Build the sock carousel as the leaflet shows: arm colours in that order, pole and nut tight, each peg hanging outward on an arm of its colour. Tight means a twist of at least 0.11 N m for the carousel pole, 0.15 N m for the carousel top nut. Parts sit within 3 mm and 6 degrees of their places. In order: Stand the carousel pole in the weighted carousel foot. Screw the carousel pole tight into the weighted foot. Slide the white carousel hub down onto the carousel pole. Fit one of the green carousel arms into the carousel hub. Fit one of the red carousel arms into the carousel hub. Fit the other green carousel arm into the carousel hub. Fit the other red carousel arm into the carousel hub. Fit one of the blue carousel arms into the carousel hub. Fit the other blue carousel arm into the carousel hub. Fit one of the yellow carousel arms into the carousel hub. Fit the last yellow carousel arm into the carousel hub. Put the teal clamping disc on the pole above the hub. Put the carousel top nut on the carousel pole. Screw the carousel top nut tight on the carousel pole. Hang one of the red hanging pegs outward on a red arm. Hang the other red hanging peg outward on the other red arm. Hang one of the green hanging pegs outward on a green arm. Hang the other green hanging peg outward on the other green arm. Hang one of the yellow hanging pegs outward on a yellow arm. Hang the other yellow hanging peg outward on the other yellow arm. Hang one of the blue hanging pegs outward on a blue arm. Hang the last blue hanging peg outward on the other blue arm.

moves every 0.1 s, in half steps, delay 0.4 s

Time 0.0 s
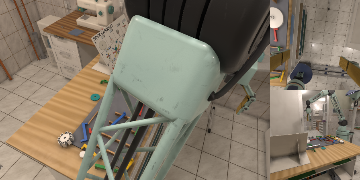C546 R588649377500600500590500457176e517515296

hold
B500505504
B500516514
B500531527
B500544538
B501551544
B503550544
B504544540
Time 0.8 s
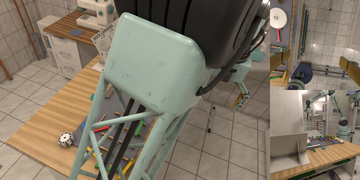C546 R581649382499600501591501460176e514515298

B504534530
B503519517
hold
hold
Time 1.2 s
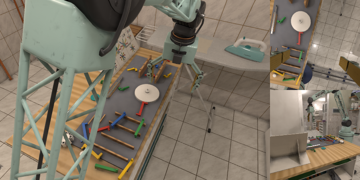C546 R541649405500600500596499472176e487515313

hold
hold
hold
R485494496500502500500
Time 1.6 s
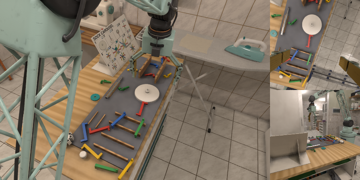C546 R527649412501600499597498476176e473515320

R465486493500504500500
R435472485500506500500
R411460481500510500500
R392450477500512500500
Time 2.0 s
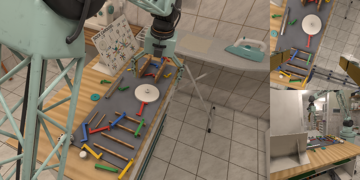C546 R528649412500600500597500476176e474515319

R383450475499512502500
R381450474498512503500
R381448474498512503500
R381448474498512506500
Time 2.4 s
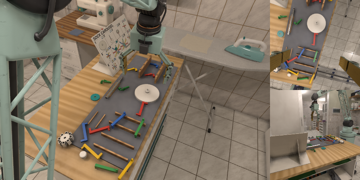C546 R512642409501600501595499470176e466511312

R383450475498512506500
R388454474498510506500
R399458477498510506500
R427470484497508508500
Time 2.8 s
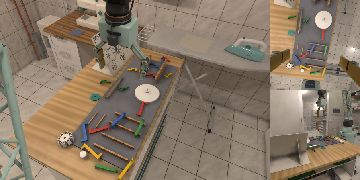C546 R486631403503600501592498460176e452504299

R455482490497504508500
R480492497
hold
hold
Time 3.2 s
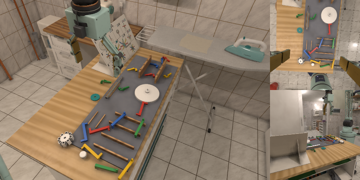C546 R463621398503600501588498453176e443501287

hold
hold
hold
R507474511500500500460
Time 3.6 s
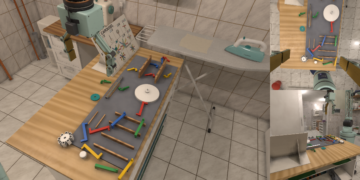C546 R459619397501600500588499452176e442501285

R516454528503500500460
R534480551504498498460
R548524572504498498460
R561554591505498496460
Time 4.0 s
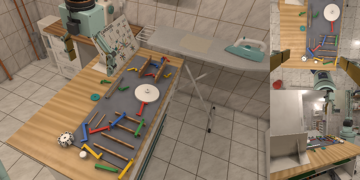C546 R459619397500600500588500452176e442501285

R566560594508498496460
R567564597509496495460
R567566600512496494460
R567566600513494493460
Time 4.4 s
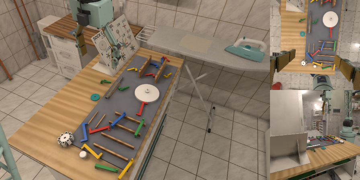C546 R467618410500600502588501453139e444502293

R569564597515494491460
R568566598516494492464
R568566598517494491500
R568566598517494491500
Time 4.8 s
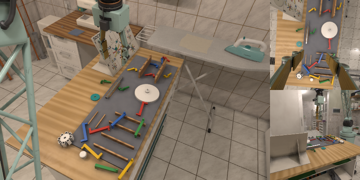C546 R481631431502600506590501456081e452509314

R565564599517494491500
R568564598519494489500
R570564599517492488500
R568566598517492488500
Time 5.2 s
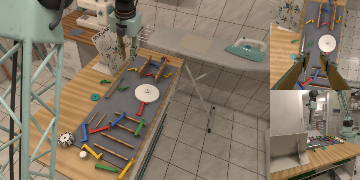C546 R495643449505599512591501460038e460519332

R568566598519492489500
R567564597520494487500
R567564600520494487500
R567566600520492487500
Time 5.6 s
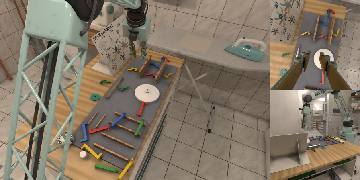C546 R509657471509597521594499465038e468531349

R570566599521492486500
R567566600521492486500
R567564600522492484500
R570564599522492484500
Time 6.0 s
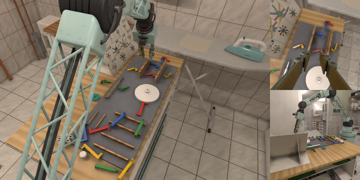C546 R525673495514594531595496470038e476546364

R568564598522492484500
R563562592522492484500
R555554583522494484500
R545552570517496488500
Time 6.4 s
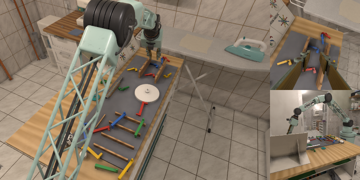C546 R539687516519589542597491476038e484564378

R534552554513498490500
R521532532
R507510511
hold
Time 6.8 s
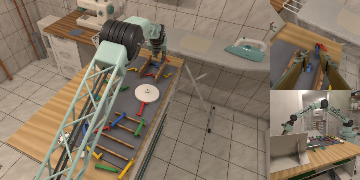C546 R552700535523582552597485480038e491584389

hold
hold
hold
R502498501
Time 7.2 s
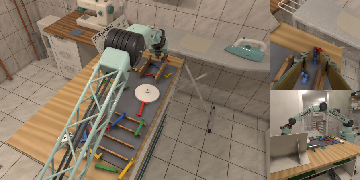C546 R556705541525580555596483480038e493594393

R503498500
R503498500
hold
hold
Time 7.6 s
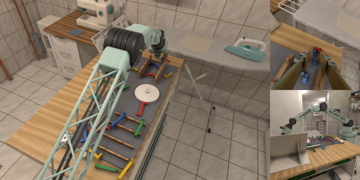C546 R556705540526579556596483479038e493593393

hold
R505516514
R509534525
R509544527
R507530521502500501500
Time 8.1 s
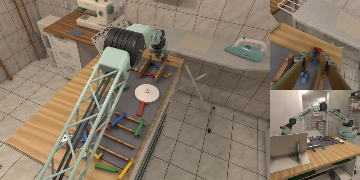C546 R556705540526579556596483479038e493593392

R504514511
hold
hold
hold
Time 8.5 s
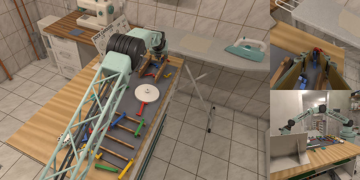C546 R557711545526579555596483480038e494601396

hold
R500502500
hold
R500502500
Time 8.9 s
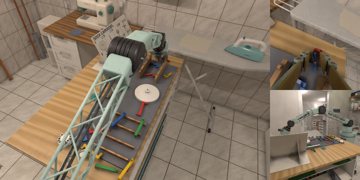C546 R558712546525579556596484479038e495604397

hold
hold
R500502500500500500462
hold
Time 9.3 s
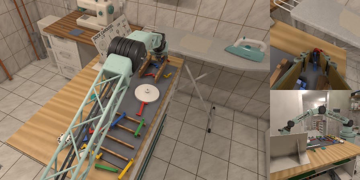C546 R558713546525579556596484479038e495604397

hold
hold
hold
hold
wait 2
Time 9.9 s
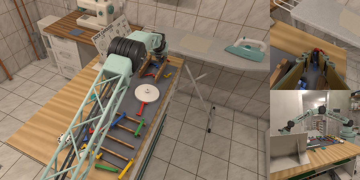C546 R558713546525579556596484479023e495604397

R496486492
R492468481
R479438461
R464420445496502502500
R441412426492508507500
R424420418487512510500
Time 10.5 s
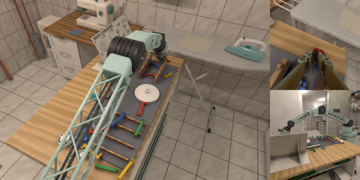C546 R558713545525579556596484479020e495602396

R406436409484516511500
R386452399482522514500
R379476401480526513500
R382500411479528511500
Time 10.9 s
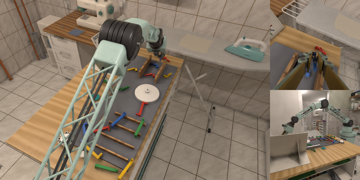C546 R550697534526578557596485477020e489580387

R388518423480528510500
R388524429481528505500
R385524429484526501500
R385528429487526497500
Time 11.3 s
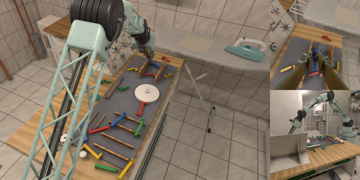C546 R527686513527584548593490464020e474556375

R387526428490526497500
R388526429491524495500
R388524429493522492500
R390522430497520490500
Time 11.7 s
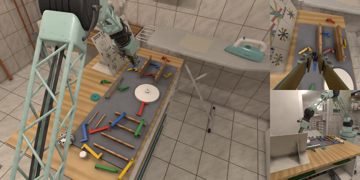C546 R502690496532588534585490448020e458549372

R388524429499518489500
R385526429500516487500
R385524429504514485500
R389524432508512486500
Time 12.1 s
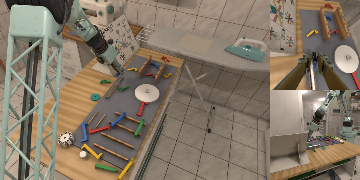C546 R478696480541588526574485434020e441544369

R387524430511510486500
R387524430513506487500
R392522434514504488500
R401520439516500489500
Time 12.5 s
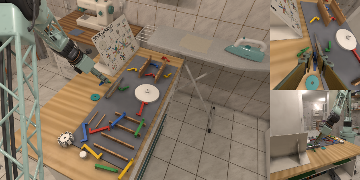C546 R457700467550583524566482427020e421543367

R418526452513498493500
R446534468508500496500
R472532484503500500500
R491516495
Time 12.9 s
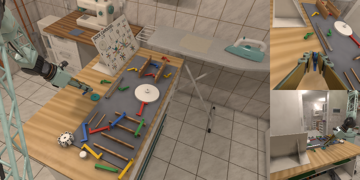C546 R432705451559575530560483422020e400544363

R497502500
hold
hold
hold
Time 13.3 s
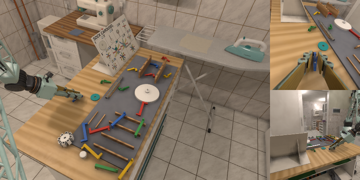C546 R417712441563568538560488421020e386549362

hold
hold
hold
R499502502
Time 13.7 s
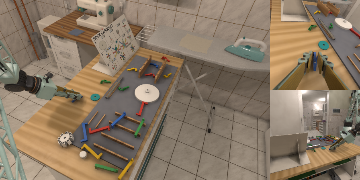C546 R417712442562569538561488421020e387548362

R499506502502500501500
R500510500
R500510500502500501500
R500508500
hold
R500500500
hold
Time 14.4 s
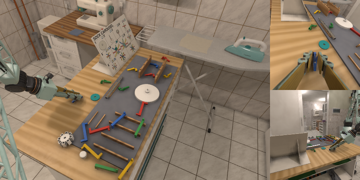C546 R416713442562569538560489421020e386549363

hold
hold
hold
hold
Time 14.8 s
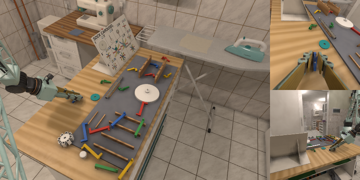C546 R416714442562569538561490421020e386549363

R503500500500500500514
hold
hold
hold
hold
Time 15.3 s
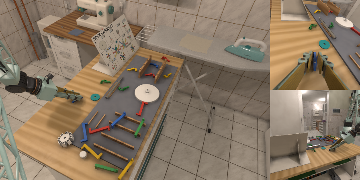C546 R416714442562569538560489421020e386549363

hold
hold
hold
R498500499
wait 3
R513460510502506504506
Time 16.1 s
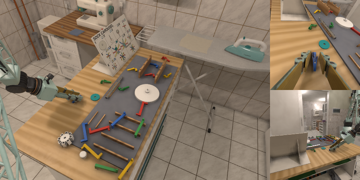C546 R417714442562569538561490421034e386549363

R530422523504514508500
R559410538506526515500
R582424554508536519500
R601438566510544523500
R606448569513546525500
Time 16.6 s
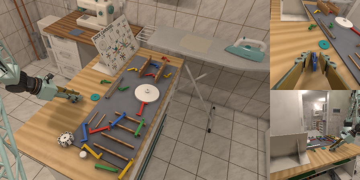C546 R417711442562569538559491420034e388547362

R612456574516544525500
R611456573518542526500
R611462573519540527500
R612470574520538526500
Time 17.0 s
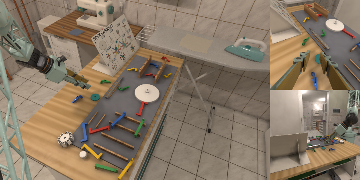C546 R431695451560575528542500409041e405539359

R615476577520536526500
R614482578520534526500
R617484578522532527500
R617488578525530527500
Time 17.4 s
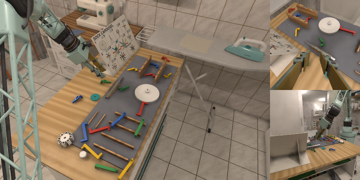C546 R457684469549586516502517401040e426539363

R617500578525528527500
R616512579525528527500
R614520578525526527500
R615522577526524525500
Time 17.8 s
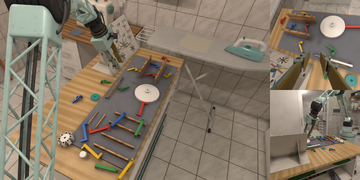C546 R479680484536592514474525407040e445545370

R617526578527522524500
R617532578527520524500
R612540577530520523500
R611548578530520523500
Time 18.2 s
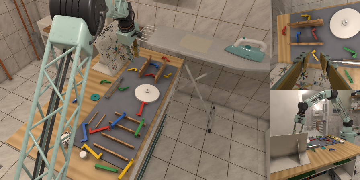C546 R507680503518596522445528421040e466557377

R610550577531518522500
R608550576533516520500
R603548572532514517500
R591550568532512514500
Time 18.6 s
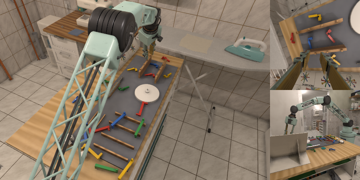C546 R532686520505594535427527437040e487575384

R563552559525510510500
R538550549519508505500
R513536533513504503500
hold
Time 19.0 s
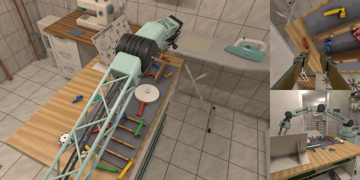C546 R555695536496586550416524451041e506600390

hold
R496506502
R498510503
R496518515501500498500
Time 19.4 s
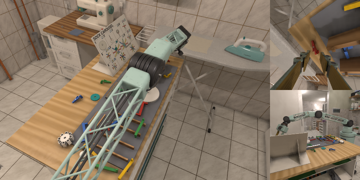C546 R565704545493580560412524458040e514619393

R494532528
R494542531
R495534526
R498516516
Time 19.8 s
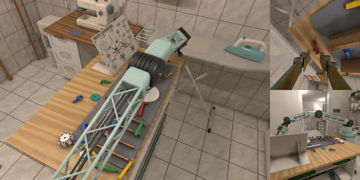C546 R565705546494579561412525459040e514617393

hold
hold
hold
hold
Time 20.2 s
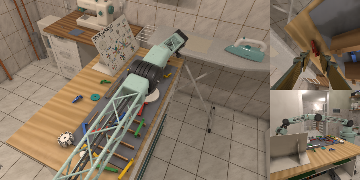C546 R564711551494579561412525459040e513632396

hold
R500500500500500500460
hold
hold
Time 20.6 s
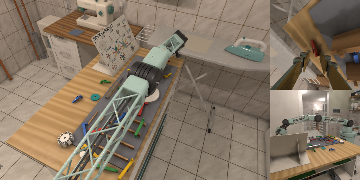C546 R564712552494579561412525459040e513633397

hold
hold
hold
hold
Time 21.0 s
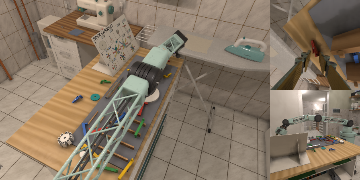C546 R564712552494579562412525459027e513633397

hold
R502492494
R502478484
R502454468
R501438453497498500500
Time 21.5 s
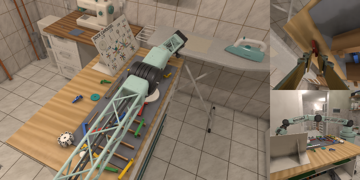C546 R564712552494579562412525459022e513633397

R495432441
R486432433494494501500
R477432429494490501500
R463436423493488502500
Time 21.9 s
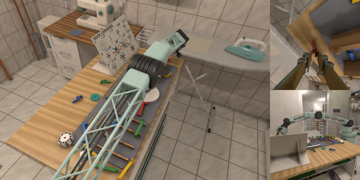C546 R565706547494577563412526460022e513621394

R447446418492484504500
R433450413494482505500
R424454406495478504500
R417456398495476504500
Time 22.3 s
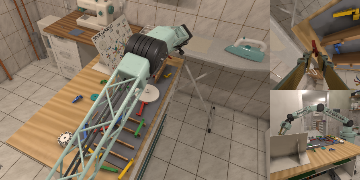C546 R561691533493577563414527457022e511593384

R412462394495476504500
R410474395496476505500
R410484395498476503500
R410494395498478503500
